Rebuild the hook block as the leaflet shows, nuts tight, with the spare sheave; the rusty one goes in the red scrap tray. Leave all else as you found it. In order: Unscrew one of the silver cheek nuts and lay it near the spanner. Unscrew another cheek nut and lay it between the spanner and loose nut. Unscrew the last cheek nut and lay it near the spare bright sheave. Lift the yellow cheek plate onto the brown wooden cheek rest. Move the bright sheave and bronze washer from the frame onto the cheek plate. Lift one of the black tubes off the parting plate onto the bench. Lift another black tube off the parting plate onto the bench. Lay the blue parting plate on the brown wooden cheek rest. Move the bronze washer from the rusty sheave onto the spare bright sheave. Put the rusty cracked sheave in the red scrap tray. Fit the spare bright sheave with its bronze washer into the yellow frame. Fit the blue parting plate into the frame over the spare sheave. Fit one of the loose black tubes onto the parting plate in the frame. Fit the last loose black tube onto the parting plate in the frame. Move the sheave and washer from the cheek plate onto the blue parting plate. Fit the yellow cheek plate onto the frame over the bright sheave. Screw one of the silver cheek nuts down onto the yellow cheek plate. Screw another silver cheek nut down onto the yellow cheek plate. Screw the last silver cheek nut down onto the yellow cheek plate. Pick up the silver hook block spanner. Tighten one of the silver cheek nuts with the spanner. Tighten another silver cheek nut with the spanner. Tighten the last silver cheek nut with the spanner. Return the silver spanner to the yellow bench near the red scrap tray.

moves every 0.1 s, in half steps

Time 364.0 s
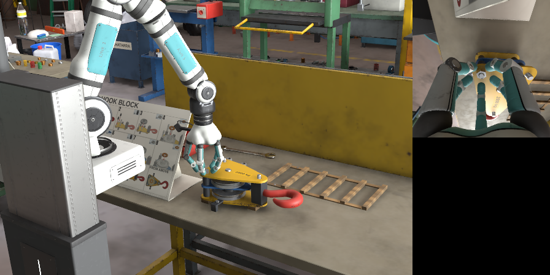C521 R491680655500600500599500516037t500473646i525492647m515521647r485522647l475492647e438535627

R500500500500396500500
R500500500500394500500
R499498497500394500500
R499498497500394500500
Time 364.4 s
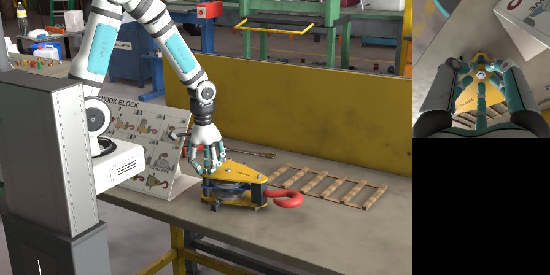C521 R491680655500600500559500581037t500473646i525492647m515521647r485522647l475492647e438535627

R499500497500394500500
R500500500500396500500
R500498500500396500500
R498498499500394500500
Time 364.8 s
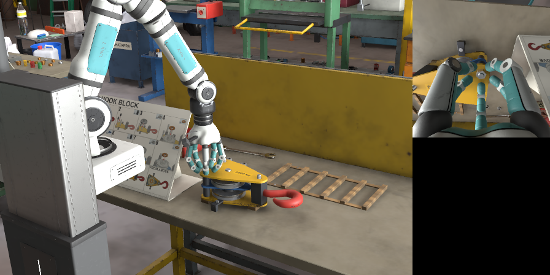C521 R491680655500600500485500599037t500473646i525492647m515521647r485522647l475492647e438535627

R499500497500394500500
R499500497500394500500
R501500498500394500500
R500498500500394500500
